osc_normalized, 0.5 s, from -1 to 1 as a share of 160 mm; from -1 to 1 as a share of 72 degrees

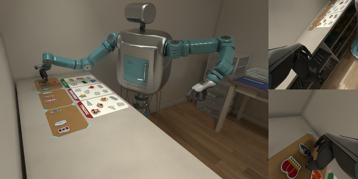R 436 -652 21, 0 0 -100, -24 -97 0, 21, tips 16 22 106, 17 72 108, 6 44 74. L 273 459 132, 0 0 -100, -77 64 0, 28, tips 16 -17 107, 16 -76 107, 6 -44 75. Base. Camera 1115 546 535, -80 -44 -41, -51 86 7

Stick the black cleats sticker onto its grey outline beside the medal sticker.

[0.012, -0.003, -0.141, 0.000, 0.000, 0.000, 0.56, 0.000, 0.000, 0.000, 0.000, 0.000, 0.000, 0.000, 0.000, 0.000, 0.000, 0.000, 0.000, 0.000, 0.000, 0.000, 0.41, 0.000, 0.000, 0.000, 0.000, 0.000, 0.000, 0.000, 0.000, 0.000, 0.000, 0.000, 0.000]
